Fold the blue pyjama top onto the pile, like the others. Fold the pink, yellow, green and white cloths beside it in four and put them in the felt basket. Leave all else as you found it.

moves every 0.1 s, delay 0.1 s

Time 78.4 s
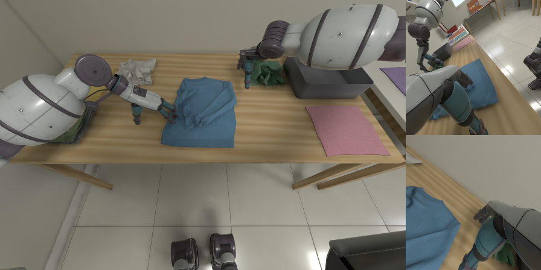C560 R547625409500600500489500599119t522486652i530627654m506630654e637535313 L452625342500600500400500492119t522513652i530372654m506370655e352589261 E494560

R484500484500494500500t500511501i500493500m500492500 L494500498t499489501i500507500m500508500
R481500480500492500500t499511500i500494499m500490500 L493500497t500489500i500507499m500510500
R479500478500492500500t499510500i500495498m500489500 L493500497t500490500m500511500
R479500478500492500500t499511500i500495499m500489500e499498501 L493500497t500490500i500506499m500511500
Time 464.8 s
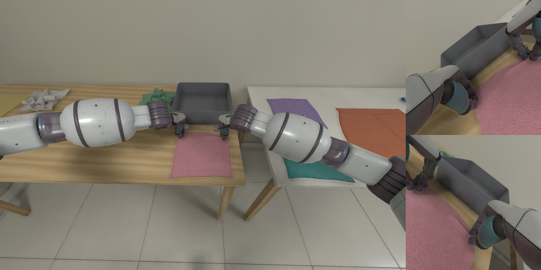C549 R524649381500600500483500599000t520547654i525567655m506565654e628593293 L471645380500600500482500402000t520449652i530436655m505436654e365565301 E500549

L501501502t502506500i500493500m500492501
L501501503t501518501i501483502m499475504
L502500504t501525501i501479501m500480501
L502500504t500521501i500483500m500487499
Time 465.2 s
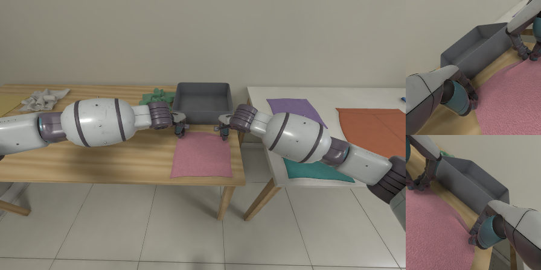C549 R524649381500600500483500599000t520547654i525567655m506565654e628593293 L471645381500600500482500402003t521453652i530430655m506428655e366565302 E500549

L502500505i500488499m500493498
L501501505
L501501505i500497500m500496500
L501501505i499500500
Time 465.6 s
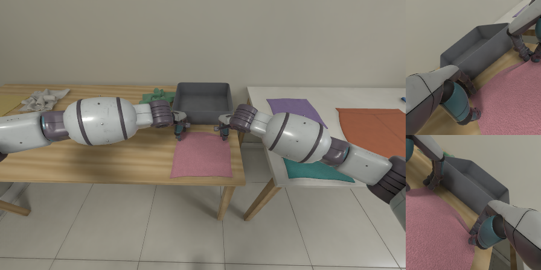C549 R524649381500600500483500599000t520547654i525567655m506565654e628593293 L472645383500600500482500402041t521473653i531411655m506412655e367565303 E500549

L502500505
L502500505t500499500
L502500505
L502500504
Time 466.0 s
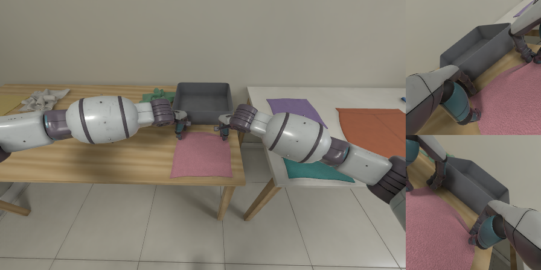C549 R524649381500600500483500599000t520547654i525567655m506565654e628593293 L472645384500600500482500402043t521474653i530411655m506411654e368565304 E500549

L501501503
L500501502
hold
L500500501
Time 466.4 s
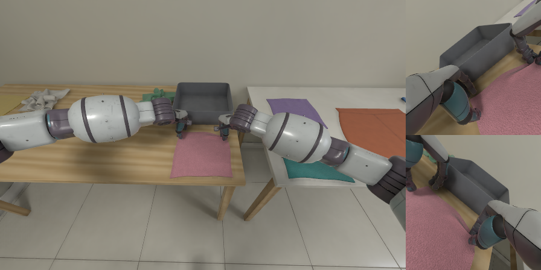C549 R524649381500600500483500599000t520547654i525567655m506565654e628593293 L473645386500600500482500402042t521473653i530411655m506411654e368566304 E500549

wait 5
L500501500
hold
hold
hold
L500504501
L500508501
L500510500
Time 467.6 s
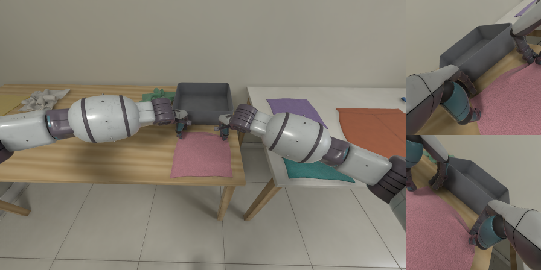C549 R524649381500600500483500599000t520547654i525567655m506565654e628593293 L473646386500600500482500402042t521473653i530411655m506411654e368566304 E500549

L500509500e501502501
L500506501e501500501
hold
Lt501500500
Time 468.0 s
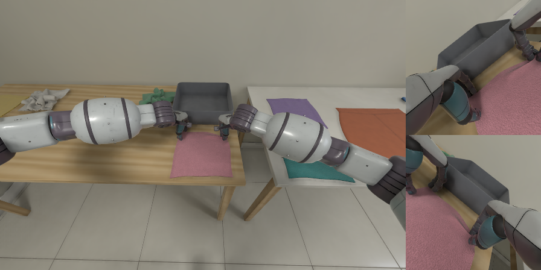C549 R524648381500600500483500599000t520547654i525567655m506565654e628593294 L472648386500600500482500402042t521473653i530411655m506411654e369566304 E500549

hold
L500503500t501499500i500502500m500502500
L500503499t500495500i500506500m500505500
hold
L500503498i500506500m500505500
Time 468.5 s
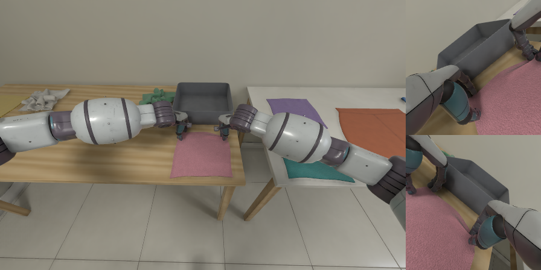C549 R524649381500600500483500599000t520547654i525567655m506565654e628593293 L472649386500600500482500402037t521472653i530414655m506414654e369567304 E500549

Lt501495500i500506500m500505500
L499503498i500506500m500505500
L499504498t501496500i500506500m500505500
L499504498t501495500i500506500m500505500
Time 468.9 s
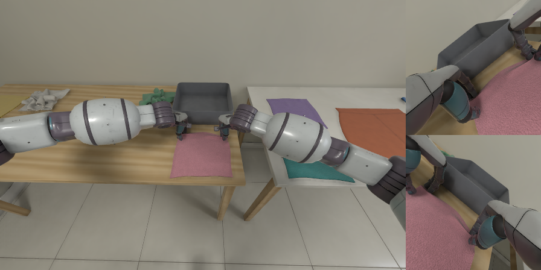C549 R524649381500600500483500599000t520547654i525567655m506565654e628593294 L472649385500600500482500402027t521468653i530421655m506420654e368567304 E500549

L500504498i500506500m500505500
L500504498t500495500i500506500m500505500
Lt500495500i500507500m500505500
L499504499t501495500i500507499m500505500
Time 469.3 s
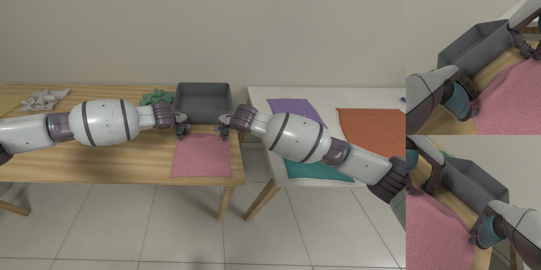C549 R524649381500600500483500599000t520547654i525567655m506565654e628593294 L472649384500600500482500402016t521464653i530428655m506426655e368567304 E500549

L499504498t501494500i500508499m500505500
L499504498t501494500i500507499m500505500
L499504498t501494500i500507500m500505500
Lt501498500i500507499m500506500
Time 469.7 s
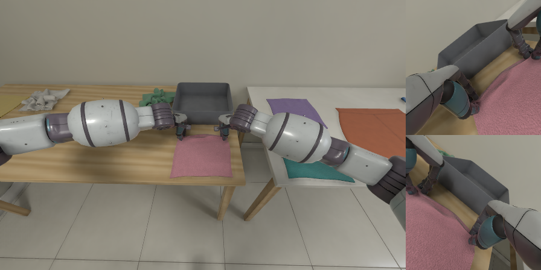C549 R524649381500600500483500599000t520547654i525567655m506565654e628593294 L472649383500600500482500402007t521460654i530433656m506432655e367567303 E500549

L499505498i500503499m500506500
L499505497t500496499i500505498m500501499
Lt501485496i499512496m500503498
Lt502476492i499519493m501506496
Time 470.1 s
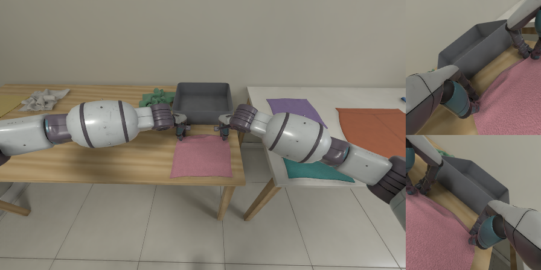C549 R524649381500600500483500599000t520547654i525567655m506565654e628593293 L472649382500600500482500402004t521459654i530434656m506436655e367567302 E500549

Lt504469488i498524490m501509495
hold
Lt503471489
R501502500 L499504499
R501498500502500499500 L499499499501500500500
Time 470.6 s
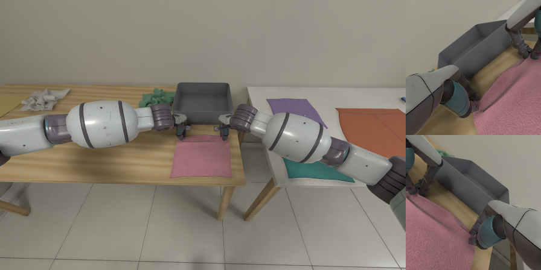C549 R524649381500600500483500599000t520547654i525567655m506565654e628593293 L472648382500600500482500402000t521456653i531437655m506438653e367567302 E500549

R501492500504500499500 L499493499503500500500t503471489m500507497
R500484500506500500500e506494499 L499485499506500501500e495495497
R500477499507500500500 L499478498508500501500e493493496
R501476496508500500500 L500476495508500500500t504471489m501507496e492494494
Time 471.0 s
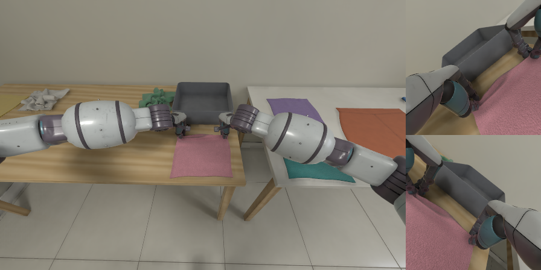C549 R524644380500600507483493598000t520547654i525567655m506566655e629592292 L472644381500600506483506402000t521455653i531437655m505439653e365566301 E500549

R500478492508500500500 L500478492508500500500e491496492
R499480488508500500500 L499480488508500500500
R499481485508500500500 L499481485508500500500
R499482483508500499500 L499482483509500500500
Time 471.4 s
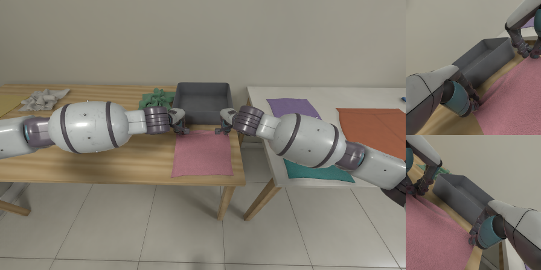C549 R524634377500598519483482597000t520547654i525567655m506566655e633590290 L472634378500598518483518403000t521455653i531436655m505439653e362565298 E500549

R500483482508500499500 L499483482509500500500
R500485481508500499500 L499485480508500500500
R499487480508500500500 L500486479508501501500e492499491
R499489479508500500500 L500489478508500501500e492500491
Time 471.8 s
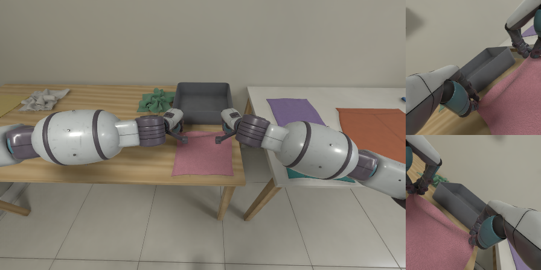C549 R524627370500595531483470594000t520547654i525567655m506566655e636590286 L471627370500595531483530406000t521454653i531436655m505439653e357566292 E500549

R499491478508500500500 L500490477508500500500e493504490
R499493476508499499500 L499494476508500500500e493507489
R499495476508500499500 L499496476508500500500
R499497481507500500500e504503490 L500497480506500500500
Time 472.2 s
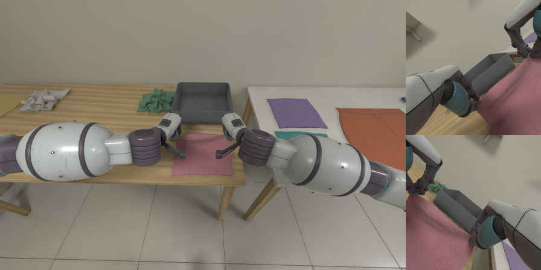C549 R524622361500591542482459589000t520548654i525567655m506566655e639592280 L471622361500591542483542411000t521454653i531436655m505439653e354566288 E500549

R499499487504500500500 L499499486504500501500
R500500493502500500500 L500500493502500501500
hold
L500500500
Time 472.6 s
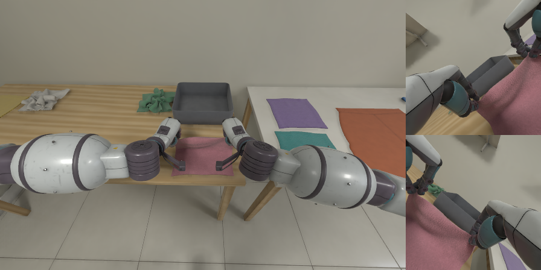C549 R524621356500588547483453587000t520548654i525567655m506566655e641593277 L471622356500588547482546413000t521454653i531436655m505439653e353569285 E500549

hold
hold
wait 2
R499500500
hold
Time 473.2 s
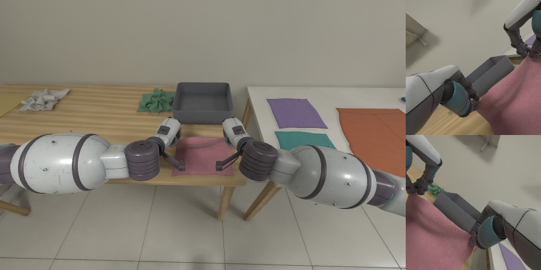C549 R524621356500588547483453587000t520548654i525567655m506566655e641593277 L471622356500588547482546413000t521454653i531436655m505439653e353569285 E500549

hold
hold
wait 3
R501500496501500500500 L499501496502500500500
R502501491503500500500 L499501491503500500500
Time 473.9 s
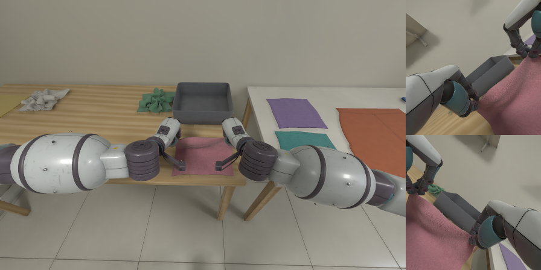C549 R523621356500588547483453587000t520548654i525567655m506566655e641593277 L471622356500588547482546413000t521454653i531436655m505439653e353569285 E500549

R503502486505500499500 L498502486505500500500
R503503484507500499500 L498503482507500500500
R502505483508500500500 L498506482507500500500e497510491
R502508483507500500500 L499508483507500500500e499510493
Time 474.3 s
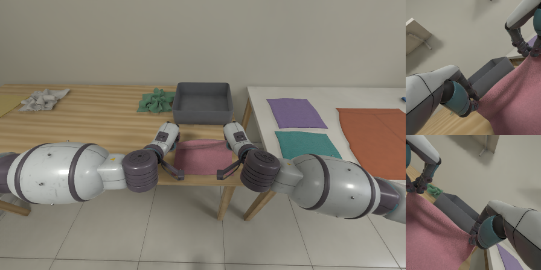C549 R524622351500585553483448584000t520548654i525567655m506566655e642595273 L470622351500585553482552417000t521454653i531436655m505439653e351572282 E500549

R502510485507500500500 L500509484507500500500
R501512486507500499500 L500511484507500500500
R500513485507500499500e501508487 L500513484507500500500
R500514485507500500500 L500514485507500500500
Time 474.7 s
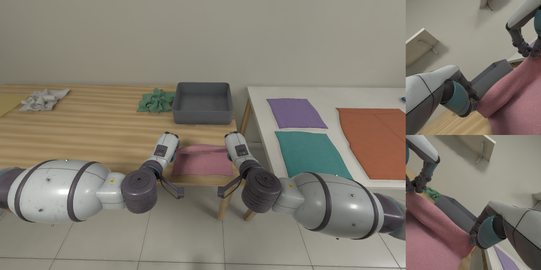C549 R525625345500579562483439578000t520548654i525567655m506566655e644599266 L470625344501579561482560422000t521454653i531436655m505439653e351577278 E500549

R500515486506500500500 L500515485506500501500
R501516487505500500500 L500516486506500501500
R501514489504500500500 L500513489505500500500
R500511492503500500500 L500511492503500500500e503508498
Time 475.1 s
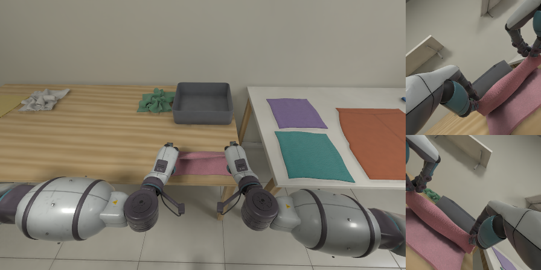C549 R525631339500573568483433572000t520548654i525567655m506566655e644603260 L470631338500573569482567428000t521454653i531436655m505439653e352584275 E500549

R500506496502500500500 L500506496e502503501
hold
hold
hold
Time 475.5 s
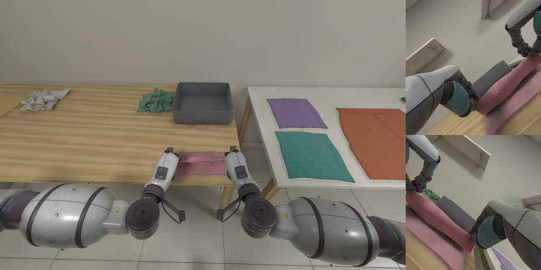C549 R525633337500571571483430570000t520548654i525567655m506566655e644604257 L471634336500571570482569430000t521454653i531436655m505439653e352586274 E500549

hold
R500496504499500500500 L500497503
R501492507498500500500 L500493507498500500500
R501489512497500500500e501491511 L500489512496500500500
R501487515496500500500 L500487515495500500500
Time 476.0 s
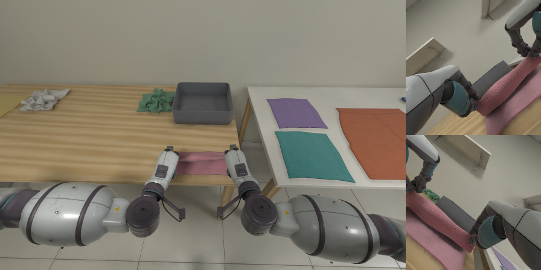C549 R525632338500572570483431571000t520548654i525567655m506566655e644604259 L471632337500572570482569429000t521454653i531436655m505439653e352585275 E500549

R501486517495500500500 L500486517495500500500
R500487517495500500500 L500487517495500500500
R500488517495500500500 L500488518495500500500e500485510
R501489518495500500500 L500490518495500500500e500485510
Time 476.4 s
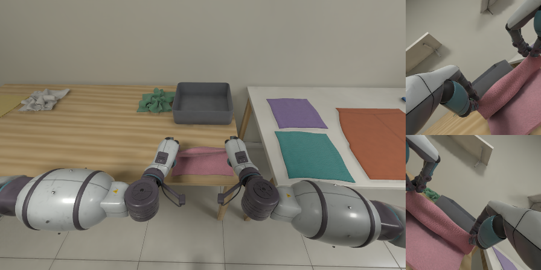C549 R525627345500576565483436575000t520548654i525567655m506566655e644600264 L471627344500576564482563425000t521454653i531436655m505439653e352580278 E500549

R501490520494500500500 L500491520495500500500e501486509
R501491520494500500500 L500492520494500500500e501487509
R501493521494500500500 L500493521494500500500e501487509
R501495521494500500500 L500495521494500500500e502489509
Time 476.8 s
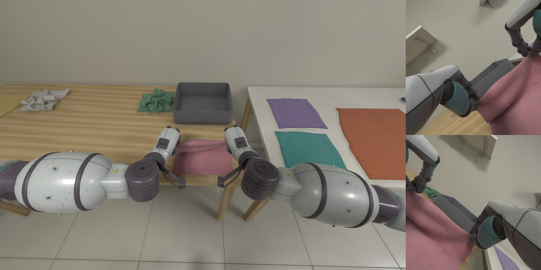C549 R525623353500581558483443580000t520548654i525567655m506566655e643596270 L471624352500581558483557420000t521454653i531436655m505439653e352574282 E500549

R500499521494500500500 L500499521494500500500e502490508
R501505518495500500500 L499505518495500500500
R501508506499500500500 L499509505499500500500
R500513491503500500500 L499513491503500500500
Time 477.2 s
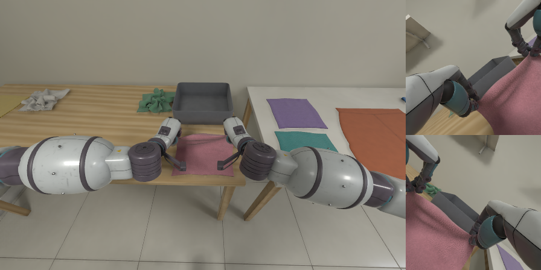C549 R525623361500586551482449584000t520548654i525567655m506566655e641594276 L471624360500586551483551416000t521454653i531436655m505439653e353571285 E500549

R500513482507500500500 L500513483506500500500
R500511481508500500500e503510485 L499511481508500500500
R500513482507500500500e503508486 L499512482508500500500
R500514483507500500500 L500513483507500501500
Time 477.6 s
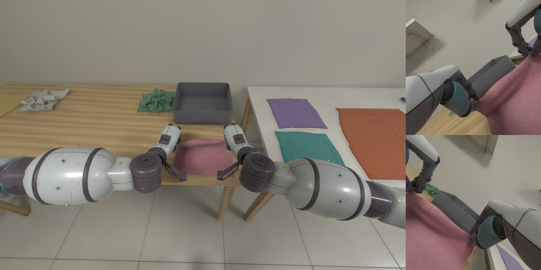C549 R525628356500582558483443581000t520548654i525567655m506566655e642598271 L471628355500582557483556419000t521454653i531436655m505439653e353576282 E500549

R501514484506500499500 L500514483506500501500e500513493
R501514483506500499500 L500515483506500500500e500512493
R500514483506500500500 L499515484506500500500e501512493
R500515484505500500500 L499515484505500500500
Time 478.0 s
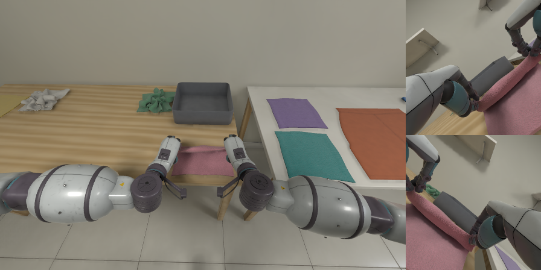C549 R525633349500576565482436575000t520548654i525567655m506566655e643602264 L471633348500576565483564425000t521454653i531436655m505439653e353582279 E500549

R500516485504500500500 L500515484504500500500
R500515485503500500500 L500515485503500501500
R500515484502500500500 L500515485502500501500
R501514485502500499500e500505492 L500513485502500500500
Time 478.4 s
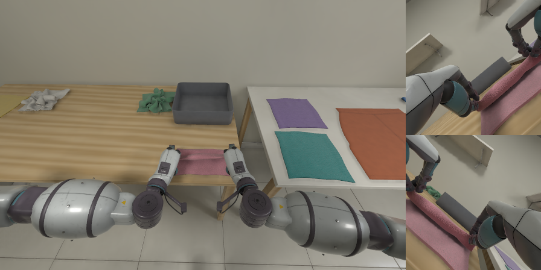C549 R525639342500572569483432571000t520548654i525567655m506566655e643606258 L471640342500572569482568429000t521454653i531436655m505439653e354588275 E500549

R501512488e500503495 L499511488
R500508492 L499508492
R500504496 L500505496
L500502498
